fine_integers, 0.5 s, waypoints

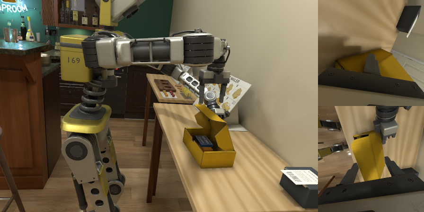R 472 -61 235, 6 1 -100, 98 18 6, 77. L 553 -26 54, 14 -75 -64, 12 -63 77, 0. Base. Camera 200 -930 480, 7 95 -32, 99 -4 11
47151,-6064,23521,19809,23834,697,7700,55337,-2580,5378,22605,2121,995,0,0,0,0

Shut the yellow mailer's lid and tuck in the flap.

47810,-5900,22992,19779,23792,788,7700,55334,-2568,5395,22608,2120,999,0,8,-7,-3
